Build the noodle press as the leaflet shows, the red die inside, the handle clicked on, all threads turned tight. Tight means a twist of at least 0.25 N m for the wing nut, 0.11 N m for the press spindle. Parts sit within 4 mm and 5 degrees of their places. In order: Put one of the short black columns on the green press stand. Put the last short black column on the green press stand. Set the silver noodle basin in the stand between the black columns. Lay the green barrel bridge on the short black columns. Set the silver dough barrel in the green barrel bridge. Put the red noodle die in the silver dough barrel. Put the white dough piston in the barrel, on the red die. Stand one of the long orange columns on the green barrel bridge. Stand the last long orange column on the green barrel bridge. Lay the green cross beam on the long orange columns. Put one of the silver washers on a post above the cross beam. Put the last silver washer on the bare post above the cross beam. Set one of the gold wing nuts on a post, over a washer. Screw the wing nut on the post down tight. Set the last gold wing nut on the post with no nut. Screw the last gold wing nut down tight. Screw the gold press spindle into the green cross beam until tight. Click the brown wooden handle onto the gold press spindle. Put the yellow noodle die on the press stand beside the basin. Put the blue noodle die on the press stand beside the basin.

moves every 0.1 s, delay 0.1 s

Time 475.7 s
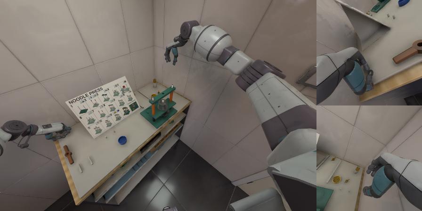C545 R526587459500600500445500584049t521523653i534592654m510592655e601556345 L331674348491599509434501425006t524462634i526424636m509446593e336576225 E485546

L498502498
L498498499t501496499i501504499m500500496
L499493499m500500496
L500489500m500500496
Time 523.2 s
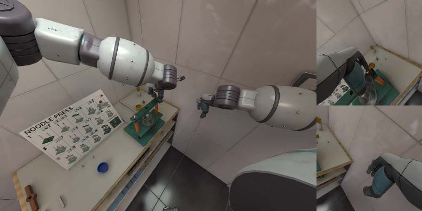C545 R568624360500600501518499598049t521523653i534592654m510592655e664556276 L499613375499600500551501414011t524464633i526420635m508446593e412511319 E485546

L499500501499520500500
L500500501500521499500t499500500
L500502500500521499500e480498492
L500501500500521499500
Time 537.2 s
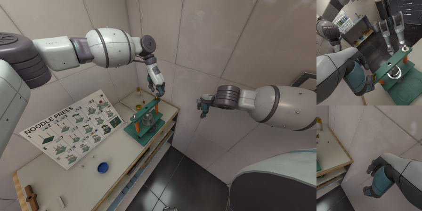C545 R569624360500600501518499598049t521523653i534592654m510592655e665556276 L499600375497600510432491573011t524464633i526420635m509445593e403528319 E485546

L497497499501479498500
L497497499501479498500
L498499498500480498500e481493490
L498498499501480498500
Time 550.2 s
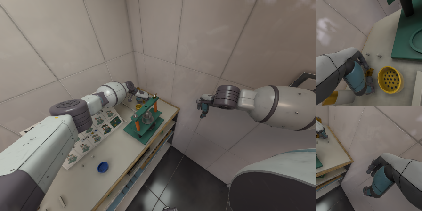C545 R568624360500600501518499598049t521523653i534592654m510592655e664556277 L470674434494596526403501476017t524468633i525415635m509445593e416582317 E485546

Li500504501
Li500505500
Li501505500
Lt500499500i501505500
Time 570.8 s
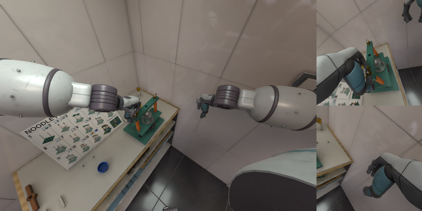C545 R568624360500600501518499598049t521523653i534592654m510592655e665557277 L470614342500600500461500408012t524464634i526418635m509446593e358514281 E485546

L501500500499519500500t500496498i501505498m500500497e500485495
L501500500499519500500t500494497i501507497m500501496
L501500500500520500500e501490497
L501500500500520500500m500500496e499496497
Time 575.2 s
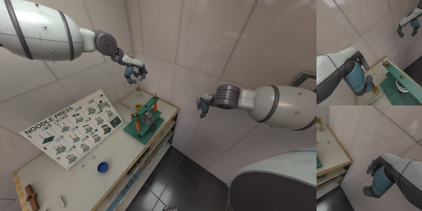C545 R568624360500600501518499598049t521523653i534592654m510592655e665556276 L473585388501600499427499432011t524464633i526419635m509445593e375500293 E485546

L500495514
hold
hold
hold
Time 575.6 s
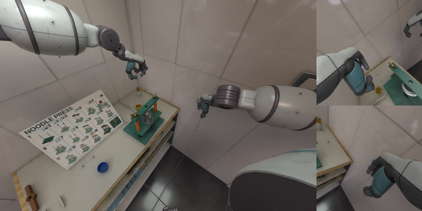C545 R568624360500600501518499598049t521523653i534592654m510592655e665556276 L473584391500600500429499430011t524464633i526419635m509445593e377499295 E485546

hold
hold
L500501501
L499501501
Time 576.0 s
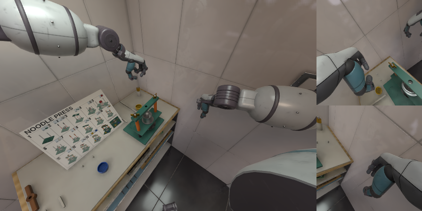C545 R568624360500600501518499598049t521523653i534592654m510592655e665556276 L473584391500600500429500430011t524464633i526419635m509445593e377499295 E485546

hold
hold
hold
B500501501
B497505509
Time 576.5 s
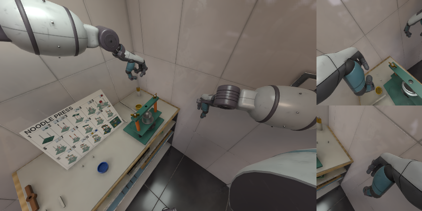C545 R568624360500600501518499598049t521523653i534592654m510592655e664556276 L473584392500600500429500430011t524464633i526419635m509445593e377499295 E485546

L500500500 B493512524
B488521540
B485527551
B483529554
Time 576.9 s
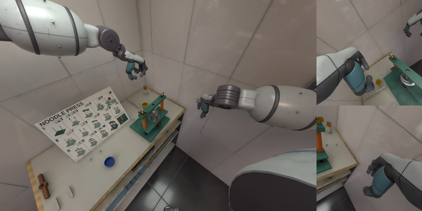C546 R568625360500600500518500598049t521523653i534592654m510592655e663556276 L473584392499600500429499430011t524464633i526419635m509445593e376499294 E485546

B485526549
B489519536
B494510519
hold
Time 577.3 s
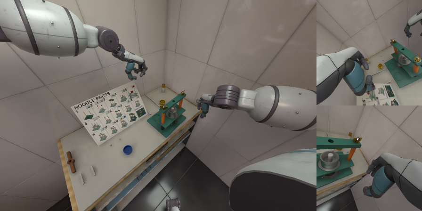C545 R569624360501600501518499598049t521523653i534592654m510592655e666557277 L473584392501600500429501430011t524464633i526419635m509445593e378500296 E485546

hold
hold
hold
hold
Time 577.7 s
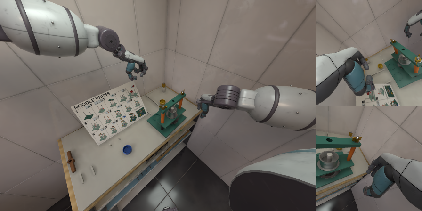C545 R568624360500600500518500598049t521523653i534592654m510592655e664556276 L473584392500600500429499430011t524464633i526419635m509445593e376499294 E485546

hold
hold
hold
hold
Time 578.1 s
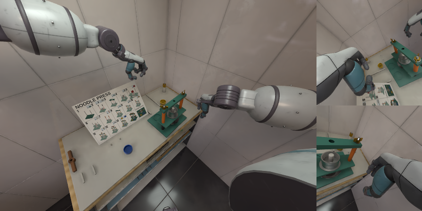C545 R568624360500600501518499598049t521523653i534592654m510592655e665556276 L473584392500600500429500430011t524464633i526419635m509445593e377499295 E485546

hold
R494491504500499500500
R488481508500497500500
R481469514500496500500
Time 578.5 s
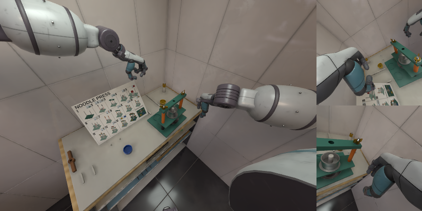C545 R566621362500600501516499599049t521523653i534592654m510592655e664559278 L473584392500600500429500430011t524464633i526419635m509445593e377499295 E485546

R476463519501495500500
R470461523501494499500
R467462525502493498500
R463465526503492497500
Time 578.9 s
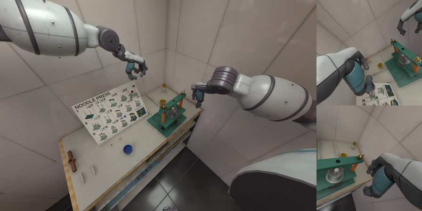C545 R555605370501600502508498600049t521523653i534592654m510592655e653577290 L473584392500600500429500430011t524464633i526419635m509445593e377499295 E485546

R460469527504492497500
R456478529505493495500e453524549
R454487531507493493500e452519547
R454498533509492491500
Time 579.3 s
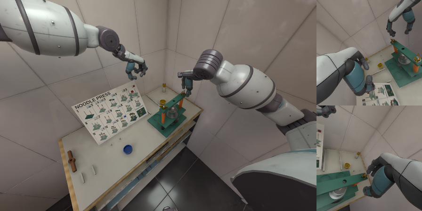C545 R539596382507599509497491600049t521523653i534592654m510592655e635588310 L473584392500600500429500430011t524464633i526419635m509445593e377499295 E485546

R455510533510492491500
R458519533512492490500
R461525532513492490500
R466530532514491490500e477513509
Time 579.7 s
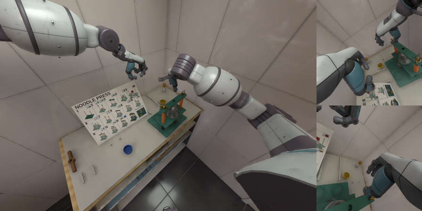C545 R522601396519595525484478596049t521523653i534592654m510592655e618594321 L473584392500600500429500430011t524464633i526419635m509445593e377499295 E485546

R470533532514489492500e486511503
R478532532513486493500
R484531532512484495500
R491528535511483497500
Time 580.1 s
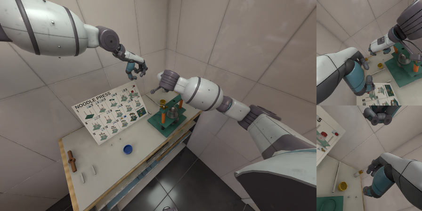C545 R511612411524587544465465587049t521523653i534592654m510592655e614598322 L473584392500600500429500430011t524464633i526419635m509445593e377499295 E485546

R496526537508481499500
R502524541505480500500e517490494
R506522545501480501500e515484500
R508522549497480501500e508478508
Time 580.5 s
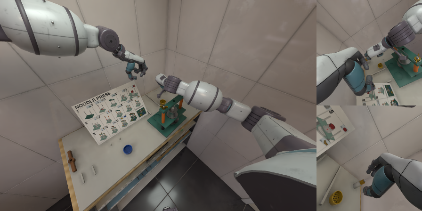C545 R509621428513583555443461572049t521523653i534592654m510592655e618595321 L473584392500600500429500430011t524464633i526419635m509445593e377499295 E485546

R510521552493481500500
R511517552491484499500
R511515549490487498500
R510514547489489496500
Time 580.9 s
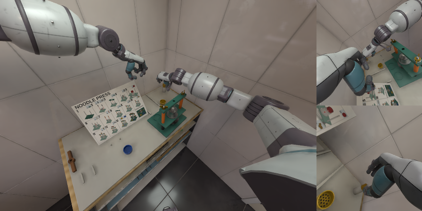C545 R512629448504588547426471561049t521523653i534592654m510592655e614583330 L473584392500600500429500430011t524464633i526419635m509445593e377499295 E485546

R510512547487490495500
R509510547487491493500
R507510544487493492500
R504509538488494492500
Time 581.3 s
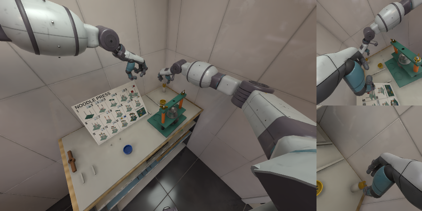C545 R516634466507595531417488554049t521523653i534592654m510592655e596574343 L473584392500600500429500430011t524464633i526419635m509445593e377499295 E485546

R502506528491496493500
R502503518494498494500
hold
hold
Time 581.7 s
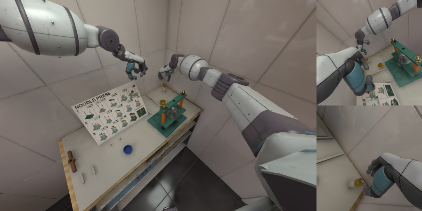C545 R517636474513597522414500551049t521523653i534592654m510592655e579571349 L473584392500600500429500430011t524464633i526419635m509445593e377499295 E485546

R502501499
hold
hold
hold
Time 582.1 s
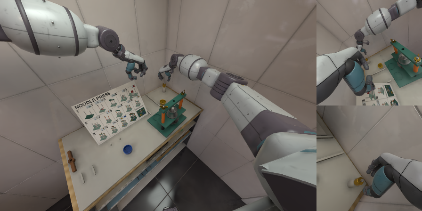C545 R517636474513597522414500552049t521523653i534592654m510592655e579571349 L473584392500600500429500430011t524464633i526419635m509445593e377499295 E485546

R499501501
hold
R500501500
hold
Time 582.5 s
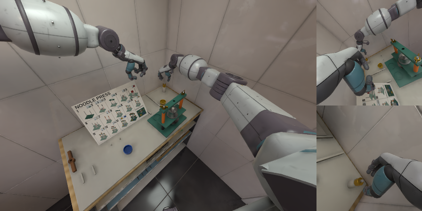C545 R517636474514597522414500552049t521523653i534592654m510592655e579571349 L473584392500600500429500430011t524464633i526419635m509445593e377499295 E485546

hold
R498509499
R496519497
R495527496
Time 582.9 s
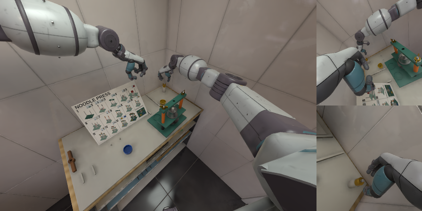C545 R516640473514597522414500552049t521523653i534592654m510592655e578573349 L473584392500600500429500430011t524464633i526419635m509445593e377499295 E485546

R497526498
R499522500
R500520501e491505500
R501516502
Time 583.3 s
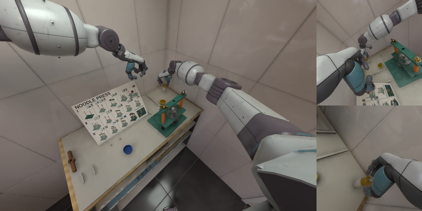C545 R515650473513597522414500552049t521523653i534592654m510592655e575577348 L473584392500600500429500430011t524464633i526419635m509445593e377499295 E485546

R501513503
hold
R501504501
hold
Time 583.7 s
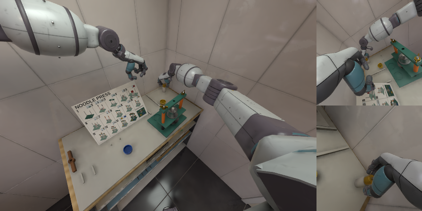C545 R516653474513597522414500552049t521523653i534592654m510592655e572578348 L473584392500600500429500430011t524464633i526419635m509445593e377499295 E485546

hold
R499500499
hold
Rt500503500i500498500m500496500
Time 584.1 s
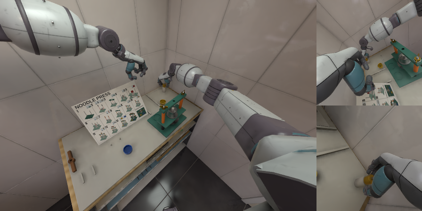C545 R515653474513597522414500552049t521523653i534592654m510592655e572578348 L473584392500600500429500430011t524464633i526419635m509445593e377499295 E485546

Rt500505500i500496500m500495500
Rm500495500
Rt500504500i500496500m500495500
Rt500503500i500496500m500495500
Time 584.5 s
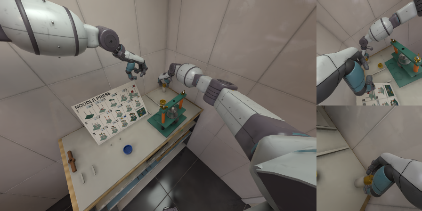C545 R515653474513597522414500552039t521528653i534588654m510586655e572578348 L473584392500600500429500430011t524464633i526419635m509445593e377499295 E485546

Rt500503500m500495500
Rt500503500i500496500m500495500
Rt500503500i500496500m500495500
Rt500504500m500500499
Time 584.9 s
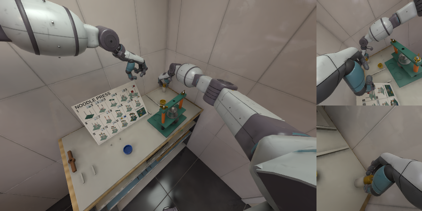C545 R515653474513597522414500552030t521531653i534583654m510581655e572578348 L473584392500600500429500430011t524464633i526419635m509445593e377499295 E485546

Rt500504500i500496500
Rt500499500i500496500
Rt500503500i500499500m499497500
Rt501512497i499496498m499493498
Rt502518496i499494498m499492498
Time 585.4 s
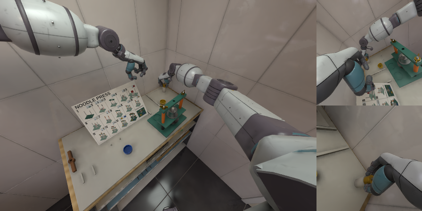C545 R515653474513597522414500552028t521532653i534581655m509581654e572578348 L473584392500600500429500430011t524464633i526419635m509445593e377499295 E485546

R500495500
R500485501t501516496i499492499m500492498
R500475501t501517496i499491498m500491497
R501468500t501519494i498490497m500490496
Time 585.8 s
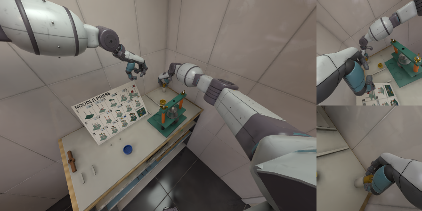C545 R515650474514597522414500552026t522535653i534581655m509580655e574576348 L473584391500600500429500430011t524464633i526419635m509445593e377499295 E485546

R500466499t501522494i498489497m499489496
R500467500
R500467496
R501466488499498501500e524484498
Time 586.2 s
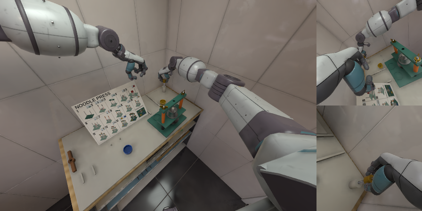C545 R515637474514597522414500552025t522535653i533581655m508580654e579571349 L473584392500600500429500430011t524464633i526419635m509445593e377499295 E485546

R501467476499496501500e536486494
R503466464499494501500e545488489
R503469454499492501500e548491485
R504470451498492501500e546491483
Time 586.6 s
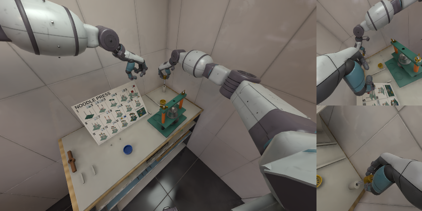C545 R516624463512597523411500546025t522535653i533581655m508580655e596566345 L473584392500600500429500430011t524464633i526419635m509445593e377499295 E485546

R503472450498492501500e542491483
R502474450498491500500e538492483
R502474450498491500500e535491483
R502472450498492500500e533490483
